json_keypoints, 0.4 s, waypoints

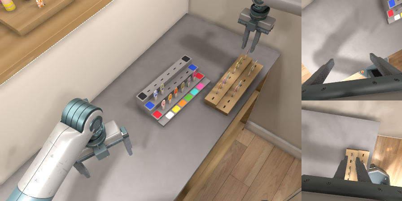R 691 -426 106, 0 1 -100, -93 -38 0, 28. L 471 314 213, 0 0 -100, 0 -100 0, 128. Base. Camera 123 288 952, 53 -21 -82, -47 -88 -8
{"right": {"points": [691.0, -426.4, 226.2, 712.7, -416.7, 106.2, 668.4, -434.6, 106.3]}, "left": {"points": [471.0, 314.5, 333.4, 470.8, 240.4, 213.5, 470.8, 388.4, 213.3]}, "base": [0.0, 0.0, 0.000]}

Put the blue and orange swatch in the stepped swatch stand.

{"right": {"points": [691.0, -426.2, 209.0, 713.0, -416.7, 89.0, 668.6, -434.6, 89.0]}, "left": {"points": [471.2, 314.8, 333.3, 470.9, 240.5, 213.5, 470.9, 388.5, 213.2]}, "base": [0.0, 0.1, 0.000]}
